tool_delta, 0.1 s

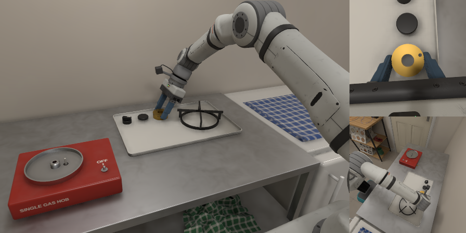R -42 441 864, -44 88 -19, -40 -1 92, 57. Camera 464, 1 47 88, 100 -3 0

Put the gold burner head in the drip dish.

R508499491500500501491
